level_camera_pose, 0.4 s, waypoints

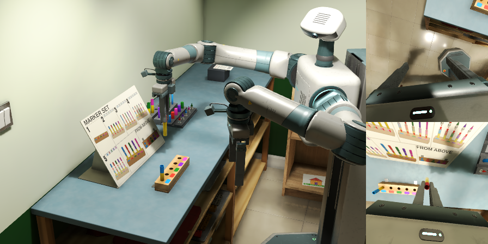R -81 855 1843, 0 100 0, 41 0 91, 15. L 159 755 1254, 0 100 0, -4 0 100, 128. Base. Camera 1836, 0 43 90, 100 0 0
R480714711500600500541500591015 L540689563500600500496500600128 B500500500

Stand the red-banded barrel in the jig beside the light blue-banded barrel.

R482719670500600500541500591000
